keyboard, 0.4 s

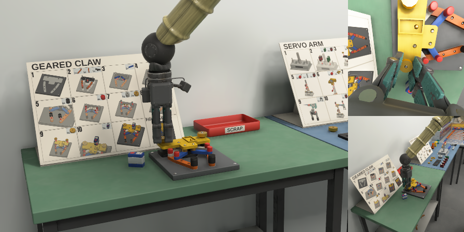R -45 358 1243, 0 100 0, 9 0 -100, 23. Base. Camera 1188, -1 24 97, 100 4 0

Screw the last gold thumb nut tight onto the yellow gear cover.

> d1 q1 z11
